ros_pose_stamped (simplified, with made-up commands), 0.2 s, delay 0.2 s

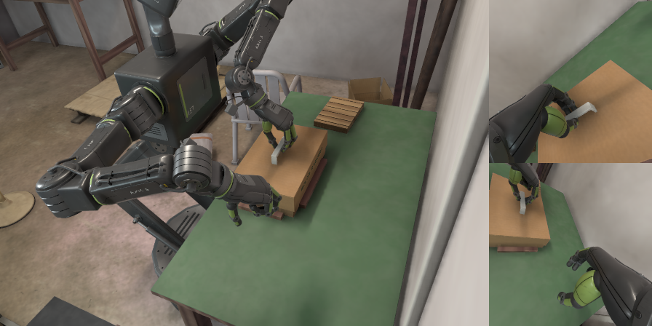R 454 -359 184, 0 0 -100, 64 77 0, 55, tips 15 11 124, 24 82 126, 6 82 125, -10 40 66, -22 39 60. L 384 -42 118, 2 3 -100, -100 -4 -2, 10, tips 15 -34 124, 24 -59 125, 6 -60 125, -10 -43 56, -22 -42 51. Base. Camera 750 -857 821, -39 65 -65, 89 44 -10
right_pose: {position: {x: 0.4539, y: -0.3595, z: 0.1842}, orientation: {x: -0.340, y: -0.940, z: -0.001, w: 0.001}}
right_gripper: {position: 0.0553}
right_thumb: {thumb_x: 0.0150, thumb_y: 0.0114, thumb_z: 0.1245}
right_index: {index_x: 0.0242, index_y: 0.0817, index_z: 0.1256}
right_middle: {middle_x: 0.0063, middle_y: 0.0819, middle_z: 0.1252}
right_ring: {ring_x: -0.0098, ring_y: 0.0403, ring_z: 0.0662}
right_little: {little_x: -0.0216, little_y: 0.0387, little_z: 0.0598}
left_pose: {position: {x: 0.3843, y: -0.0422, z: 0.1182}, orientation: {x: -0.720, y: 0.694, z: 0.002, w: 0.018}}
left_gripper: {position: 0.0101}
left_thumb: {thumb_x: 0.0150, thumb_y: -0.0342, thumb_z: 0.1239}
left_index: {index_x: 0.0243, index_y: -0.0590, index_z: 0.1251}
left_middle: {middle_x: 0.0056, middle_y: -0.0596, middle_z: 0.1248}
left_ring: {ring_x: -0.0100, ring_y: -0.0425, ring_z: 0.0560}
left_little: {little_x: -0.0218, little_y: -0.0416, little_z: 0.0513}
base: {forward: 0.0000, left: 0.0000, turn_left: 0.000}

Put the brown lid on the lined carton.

right_pose: {position: {x: 0.4538, y: -0.3594, z: 0.1842}, orientation: {x: -0.340, y: -0.940, z: -0.002, w: 0.001}}
right_gripper: {position: 0.0554}
right_thumb: {thumb_x: 0.0150, thumb_y: 0.0115, thumb_z: 0.1245}
right_index: {index_x: 0.0242, index_y: 0.0818, index_z: 0.1256}
right_middle: {middle_x: 0.0060, middle_y: 0.0818, middle_z: 0.1253}
right_ring: {ring_x: -0.0099, ring_y: 0.0403, ring_z: 0.0654}
right_little: {little_x: -0.0214, little_y: 0.0388, little_z: 0.0599}
left_pose: {position: {x: 0.3849, y: -0.0420, z: 0.1169}, orientation: {x: -0.720, y: 0.694, z: 0.002, w: 0.019}}
left_gripper: {position: 0.0112}
left_thumb: {thumb_x: 0.0149, thumb_y: -0.0319, thumb_z: 0.1239}
left_index: {index_x: 0.0241, index_y: -0.0610, index_z: 0.1251}
left_middle: {middle_x: 0.0057, middle_y: -0.0616, middle_z: 0.1248}
left_ring: {ring_x: -0.0101, ring_y: -0.0428, ring_z: 0.0556}
left_little: {little_x: -0.0212, little_y: -0.0412, little_z: 0.0517}
